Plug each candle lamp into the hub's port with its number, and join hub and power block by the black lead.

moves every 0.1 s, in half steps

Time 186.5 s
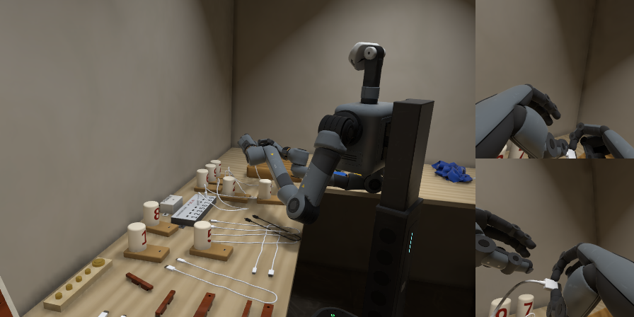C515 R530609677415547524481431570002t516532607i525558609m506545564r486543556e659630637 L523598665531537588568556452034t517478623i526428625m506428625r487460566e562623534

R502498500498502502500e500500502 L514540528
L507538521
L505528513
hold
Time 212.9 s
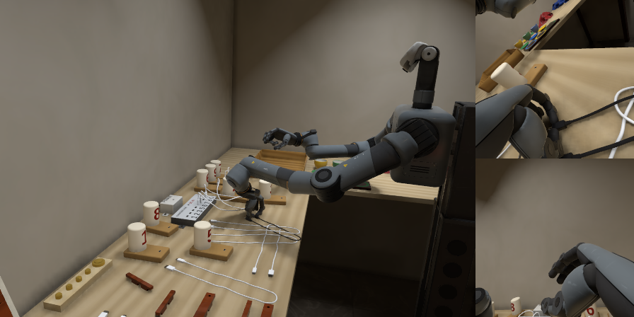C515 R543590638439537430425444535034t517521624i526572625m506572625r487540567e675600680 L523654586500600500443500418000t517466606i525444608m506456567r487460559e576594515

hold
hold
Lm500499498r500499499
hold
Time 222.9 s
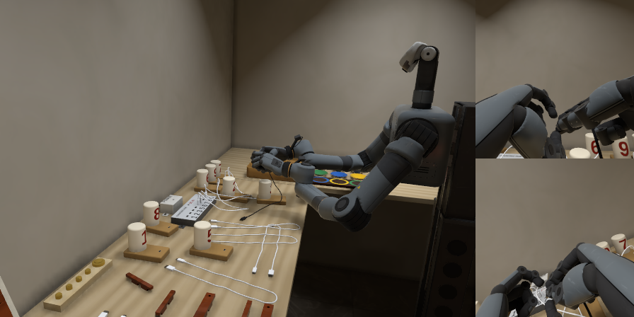C515 R528606619437538432424485563000t518541623i524551625m506558625r486543556e660614663 L524608614436546562569570520011t518471608i526432609m506456574r487459566e593612503

L517490467i500504500m500500501
L511494477
hold
L500500500
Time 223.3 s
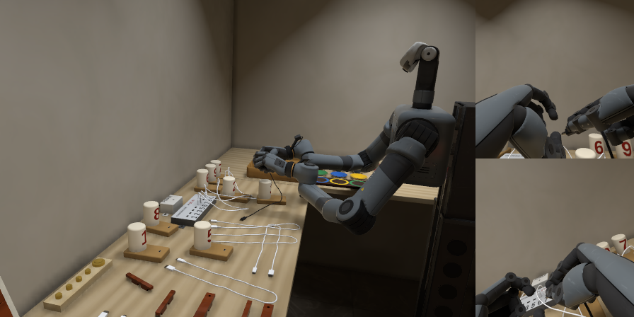C515 R528606619437538433424485563000t518541623i524550625m506558625r486543556e660614663 L526607610436546562569569520009t518471608i525436609m506456575r487460567e595612499

hold
L500500498t500502500i500498500
R505494505502500502500 L492510483493504495500
R511488514503498503500 L484524465483508489500t500501500
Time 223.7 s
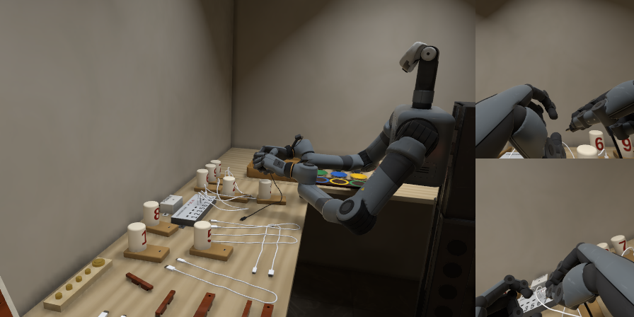C515 R528605620437538433424484563000t518541623i524550625m506558625r486543556e660613664 L525608609437548561570569518010t517473608i526435609m506456575r487460567e595612497

R515484519506494507500e516484527 L478532456476510483500e488468447
R517482521508492510500e519480529 L475536452469512480500
R517480523509492512500e520482526 L473536453464514477500
R518482525511492514500 L473536453461516474500
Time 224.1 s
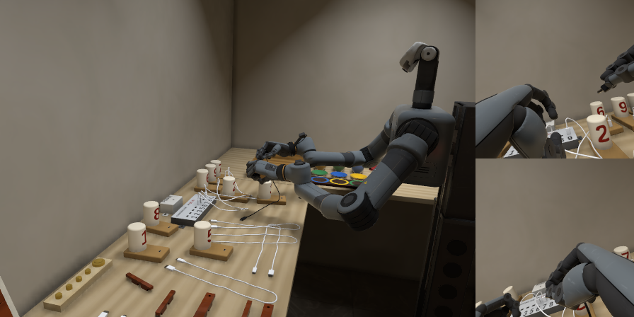C515 R532601625437537432422474557000t518541623i524550625m506558625r486543556e664610669 L520617597453572552582558494011t518473608i526434609m506456575r487460567e591603486

R520482524511490514500 L475536454459518472500
R520480524514490515500 L475536454457518471500
R520480524514490515500 L474536455457516471500
R520480524512490516500 L474538455459518472500
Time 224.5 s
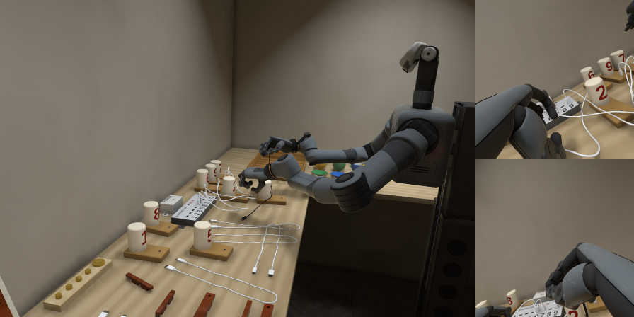C515 R537597630438537431422460548000t518541623i524550625m506558625r486543556e669606674 L515626586476592530589533468011t518473608i526434609m506456575r487460567e583586480

R518480525512490516500 L474540455459516472500
R518482525511490514500 L474540455461514474500
R518482525511490512500 L476540456469514478500
R517482523508492510500 L479546462473512481500e481468516
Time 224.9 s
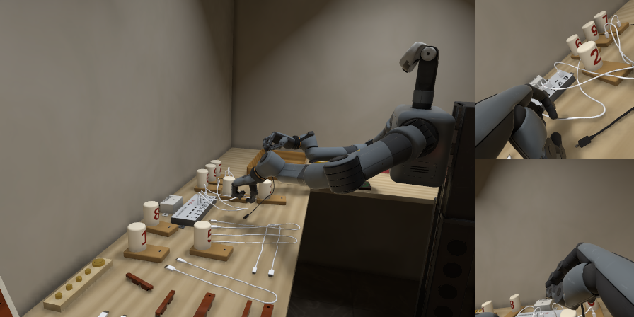C515 R540593635439537430424448539000t518541623i524550625m506558625r486543556e673602677 L510635576495600507588508453011t518473608i526434609m506456575r487460567e577574481

R516482519506494509500 L486550472480508486500
R514486517506496507500 L493550485488504492500
R509490512 L499538494
hold
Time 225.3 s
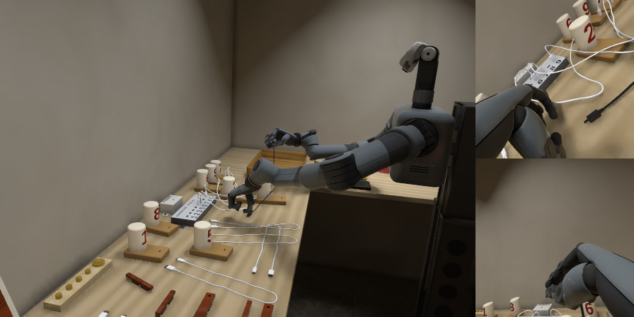C515 R543590639439537430425444535000t518541623i524550625m506558625r486543556e676600680 L508644573501600499586499450011t518473608i526434609m506456575r487460567e575574485

hold
hold
hold
hold
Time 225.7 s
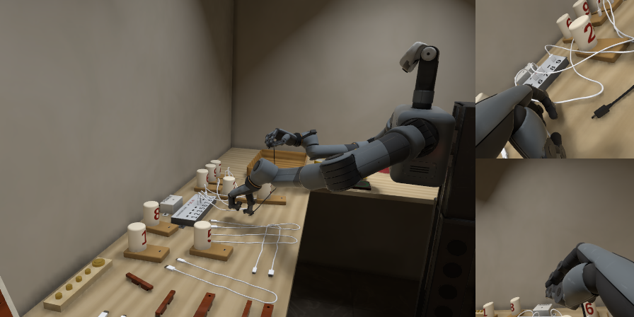C515 R543590638439537430425444535000t518541623i524550625m506558625r486543556e676600680 L508644573500600500587499450011t518473608i526434609m506456575r487460567e575574485

hold
hold
hold
hold
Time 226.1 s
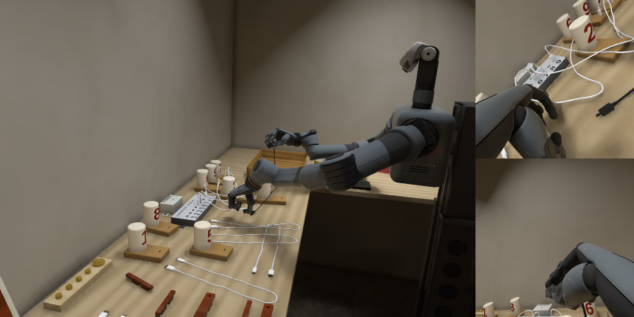C515 R543590638439537430425444535000t518541623i524550625m506558625r486543556e676600680 L508644573500600500587499450011t518473608i526434609m506456575r487460567e575574485

hold
hold
hold
hold
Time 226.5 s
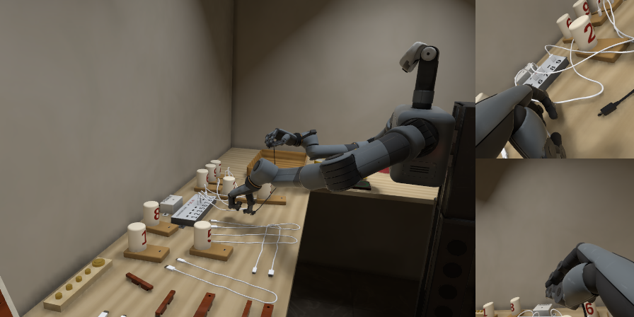C515 R543590638439537430425444535000t518541623i524550625m506558625r486543556e676600680 L508644573500600500587499450011t518473608i526434609m506456575r487460567e575574485

hold
hold
hold
hold
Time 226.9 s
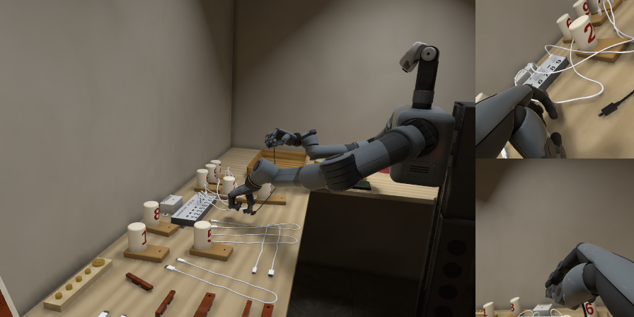C515 R543590638439537430425444535000t518541623i524550625m506558625r486543556e676600680 L508644573500600500587499450011t518473608i526434609m506456575r487460567e575574485

hold
hold
hold
hold
L515488523500492500500
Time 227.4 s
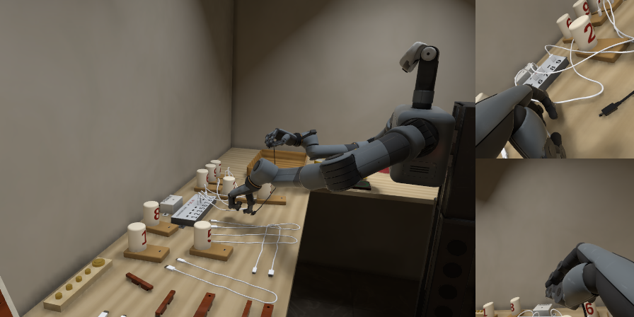C515 R543590638439537430425444535000t518541623i524550625m506558625r486543556e676600680 L509644573500600499587499451011t518473608i526434609m506456575r487460567e575574485

L531478546500482500500
L543474564500476502500
L543480564500474502500
L533506546500482500500
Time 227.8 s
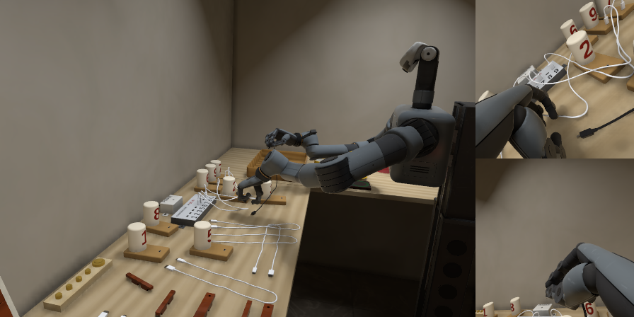C515 R543590639439537430425444536000t518541623i524550625m506558625r486543556e676600680 L517639586500600500594500466011t518473608i526434609m506456575r487460567e573578492

L517532523500492500500e497518525
L506530507
L500510502
hold
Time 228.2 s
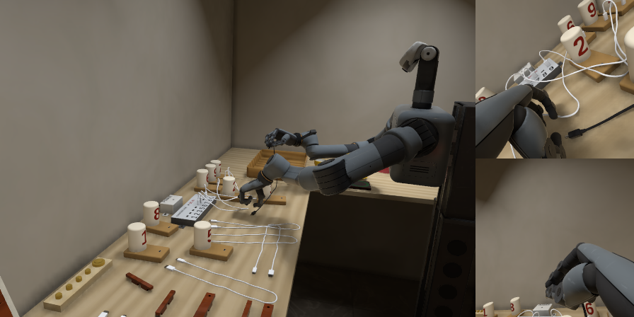C515 R543590638439537430425444535000t518541623i524550625m506558625r486543556e676600680 L518644588500600500595500468011t518473608i526434609m506456575r487460567e573581495

hold
L500500500
hold
L502508500
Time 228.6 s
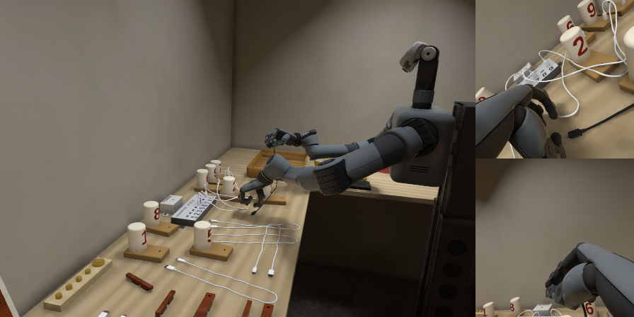C515 R543590638439537430425444535000t518541623i524550625m506558625r486543556e676600680 L519644588500600500595500468011t518473608i526434609m506456575r487460567e573581495

L505524503
L508534507
L506536507500502498500
L505532505
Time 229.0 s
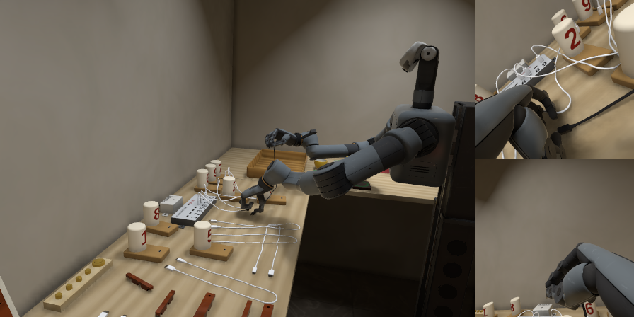C515 R543590638439537430425444535000t518541623i524550625m506558625r486543556e676600680 L520651589501600500594499467011t518473608i526434609m506456575r487460567e574584497

L502526502
L502516500
hold
hold
L500504500i500501500
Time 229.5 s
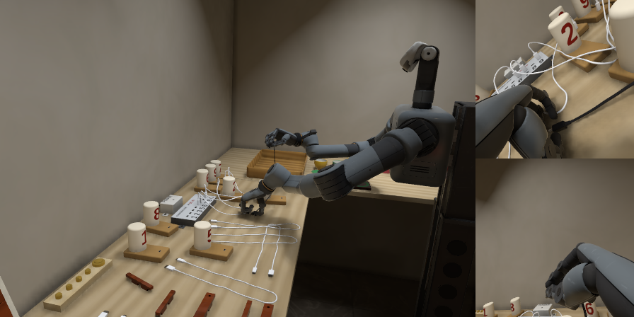C515 R543590638439537430425444535000t518541623i524550625m506558625r486543556e676600680 L520654589500600500594500467011t518473608i526434609m506456575r487460567e574586497

L500504500
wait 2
L500504500t500495500i500505500
hold
Li500505500
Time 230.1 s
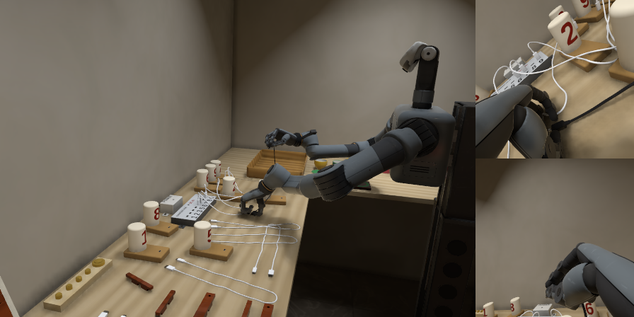C515 R543590638439537430425444535000t518541623i524550625m506558625r486543556e676600680 L520654590500600500594500467005t518469608i525438609m506456575r487460567e575586498

Li500505500
Li500505500
Lt500499500i500505500
Lt500497500i500505500
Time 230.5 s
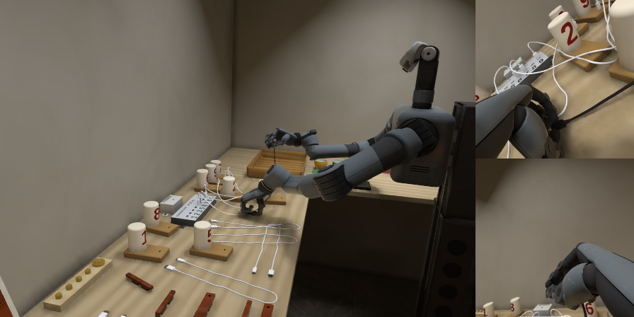C515 R543590638439537430425444535000t518541623i524550625m506558625r486543556e676600680 L520654590500600500594500467001t518467608i525443609m506456575r487460567e575586498

Lt500496500i500505500
Lt500500499i500501499
Lt501495498i500505497m500500499r500500499
Lt501491496i499509495m500500497r500500497
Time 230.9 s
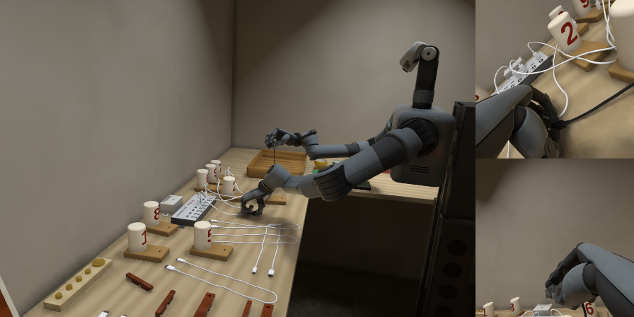C515 R543590638439537430425444535000t518541623i524550625m506558625r486543556e676600680 L520654590500600500594500467000t517466607i525444609m506456574r487460566e575586498

L502504500t501488495i499511494
Lm500500497r500500497
Lt502490495m500500497r500500497
L502506498m500500497r500500497
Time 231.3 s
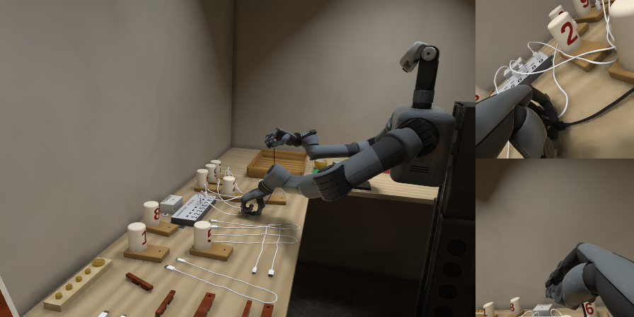C515 R543590638439537430425444535000t518541623i524550625m506558625r486543556e676600680 L520654590500600500594500467000t516464607i525445609m506456570r487460562e575586498

Li499511494m500500497r500500497
hold
Lm500500497r500499497
hold
Lm500500497r500499498
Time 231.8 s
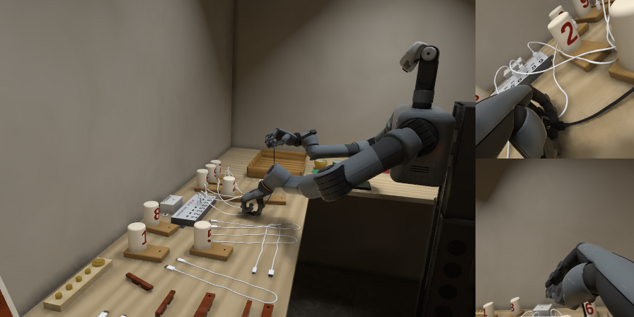C515 R543590638439537430425444535000t518541623i524550625m506558625r486543556e676600680 L520654590500600500594500467000t516464607i525445609m506456566r487459558e575586498

hold
Lt503492497i499509495
L502504498t502499499i500501498m500500504r500501504
Lt502507502i501493500m500499507r500502507
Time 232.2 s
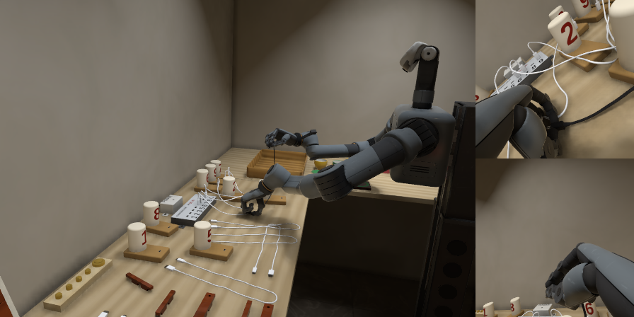C515 R543590638439537430425444535000t518541623i524550625m506558625r486543556e676600680 L520654590500600500594500467000t516465607i525444608m506456567r487459559e575586498

Lt501509502i501490500m500499508r500502507
L500502500t501509502i501490501m500500506r500500506
L500502500t500508501i501491501m500501504
hold
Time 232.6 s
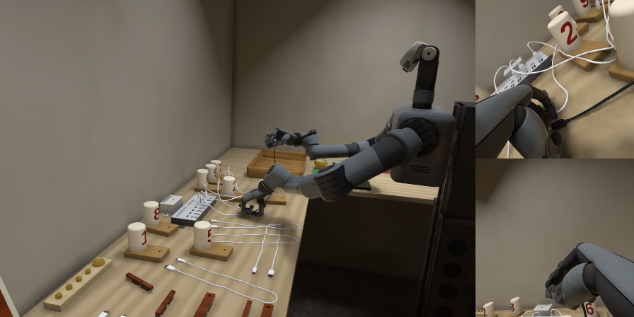C515 R543590638439537430425444535000t518541623i524550625m506558625r486543556e676600680 L520654589501600500594500467012t518473608i526433608m506456574r487460567e575586498

Lt500504500m500500501
Li500498501
Lt500497499i500502499m500500499r500500499
L500504500t500492498i499507498m500500497r500500497
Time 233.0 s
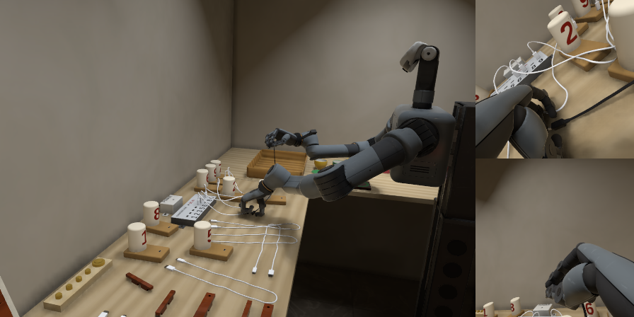C515 R543590638439537430425444535000t518541623i524550625m506558625r486543556e676600680 L520655589500600500594500467013t518474607i526433608m506456574r487460566e575586498

Lt501488496i499510496
Lt501491497m500500497r500500497
L502504498t499505502i500496503m500500502r500500502
Lm500500503
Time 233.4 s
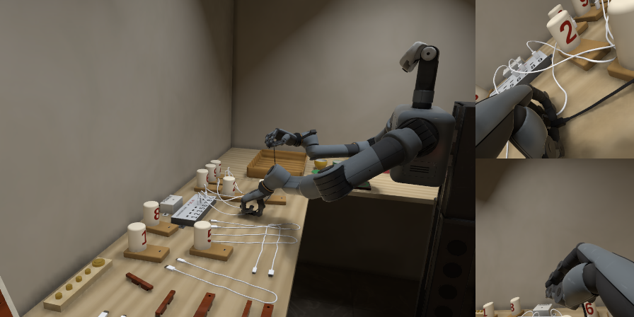C515 R543590638439537430425444535000t518541623i524550625m506558625r486543556e676600680 L520655589501600500594500467003t518468606i525440606m506456573r487460565e575586498

Lt499508503i501492505
L498506500t500505502i501493504
Li501493503
Lt500503501
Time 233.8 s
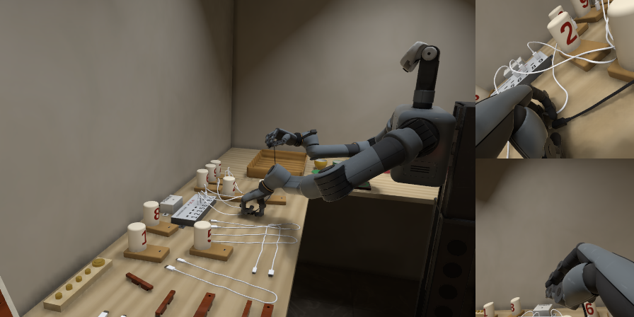C515 R543590638439537430425444535000t518541623i524550625m506558625r486543556e676600680 L520655589500600500594500467010t517473607i526436608m506456575r487460566e575586498

L498506500t500497501i500503502
Li500504501
L500506498t500496500i499505500
L502506498t500497500i499506500
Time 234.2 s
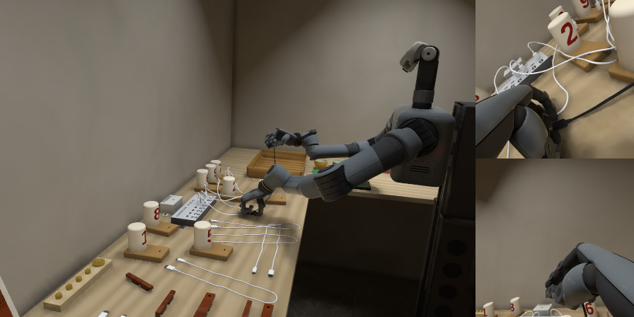C515 R543590638439537430425444535000t518541623i524550625m506558625r486543556e676600680 L520654590500600500594500467006t517470608i525438609m506456575r487460566e575586498

hold
Lt500498500i499505500
Lt500498500i499505500
Lt500497500i499505500
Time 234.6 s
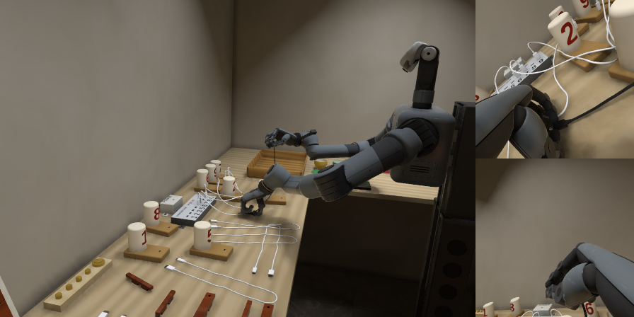C515 R543590638439537430425444535000t518541623i524550625m506558625r486543556e676600680 L520654590500600500594500467001t517467608i525444609m506456575r487460566e575586498

Lt500496500i500505500
Lt500498499i500503499
Lt501494497i499507496m500500498r500500498
L502506498t502489495i499511494m500500497r500500497
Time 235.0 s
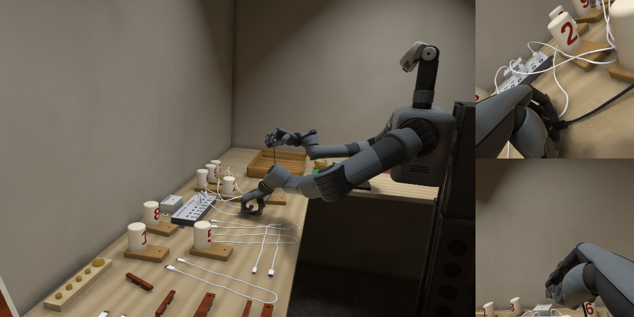C515 R543590638439537430425444535000t518541623i524550625m506558625r486543556e676600680 L520654590500600500594500467000t517466607i525445609m506456574r487460565e575586498

Lt502489495i499511494m500500497
Lm500500497r500500497
Lm500500497r500500497
Lm500500497
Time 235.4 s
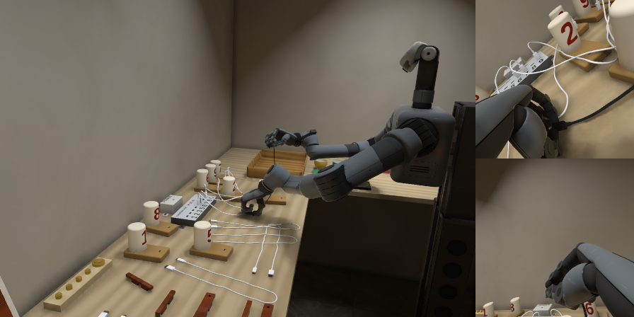C515 R543590638439537430425444535000t518541623i524550625m506558625r486543556e676600680 L520654590500600500594500467000t516465607i525446609m506456570r487459561e575586498

Lm500500497r500500497
hold
Lm500500497r500499497
L502498500
